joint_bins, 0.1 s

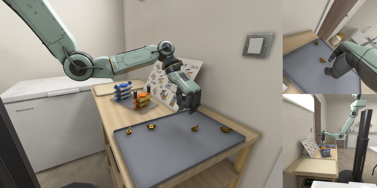R joints 11 20 83 -33 -88 64, 632 -210 96, 0 1 -100, 20 -98 -1, 13, tips 20 33 147, 21 79 149, 8 52 88, -14 48 78. Torso joints 791. Base. Camera 247 -593 373, 39 84 -37, 90 -42 -2

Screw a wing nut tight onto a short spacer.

131 132 117 127 131 135 28 129 134 127 128 123 127 128 128 128 128 128 128 128 128 128 128
